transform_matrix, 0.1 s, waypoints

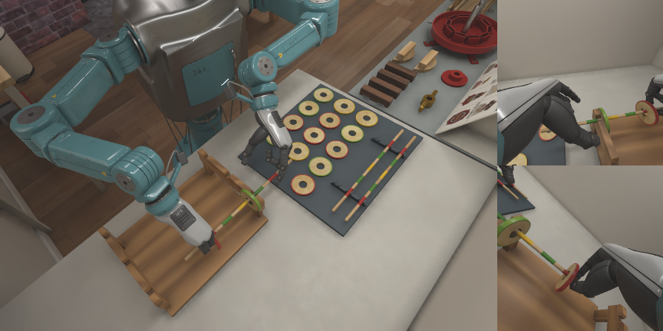R 651 -347 105, 0 0 -100, 99 12 0, 0, tips 15 37 124, 16 56 125, 6 44 67. L 615 -149 152, 14 -61 -78, -96 -28 5, 52, tips 15 -1 125, 15 -93 126, 6 -43 75. Base. Camera 921 -379 742, -47 30 -83, 62 78 -7
right matrix: -0.122 0.993 0.003 0.651 0.993 0.122 -0.003 -0.347 -0.004 0.002 -1.000 0.105; gripper: 0.000; thumb: 0.015 0.037 0.124; index: 0.016 0.056 0.125; middle: 0.006 0.044 0.067
left matrix: 0.247 -0.960 0.136 0.615 -0.743 -0.277 -0.609 -0.149 0.622 0.050 -0.782 0.152; gripper: 0.052; thumb: 0.015 -0.001 0.125; index: 0.015 -0.093 0.126; middle: 0.006 -0.043 0.075
base: 0.000 0.000 0.000

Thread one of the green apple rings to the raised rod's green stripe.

right matrix: -0.122 0.993 0.002 0.645 0.992 0.122 -0.004 -0.302 -0.004 0.002 -1.000 0.105; gripper: 0.001; thumb: 0.016 0.042 0.123; index: 0.017 0.051 0.124
left matrix: 0.300 -0.945 0.134 0.608 -0.771 -0.322 -0.549 -0.124 0.562 0.061 -0.825 0.153; thumb: 0.015 -0.001 0.124
